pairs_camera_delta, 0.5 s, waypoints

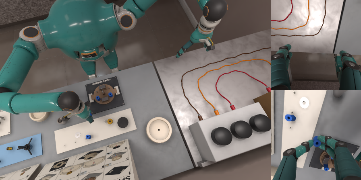R -233 125 780, 2 36 93, -60 -74 30, 9, tips 0 -13 144, 12 13 146, -12 13 146. L 275 -186 743, 3 36 93, -96 28 -8, 126, tips 0 75 145, 12 -74 147, -12 -74 147. Base. Camera 840, -3 -36 -93

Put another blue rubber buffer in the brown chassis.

R: position x=+14 y=-115 z=+37 rotation rx=+0.3 ry=-0.1 rz=+0.0 grip=-9 thumb thumb_x=+0 thumb_y=+16 thumb_z=-8 index index_x=+0 index_y=-13 index_z=-6 middle middle_x=+0 middle_y=-14 middle_z=-5 | base forward=+0 left=+0 turn_left=+0.0
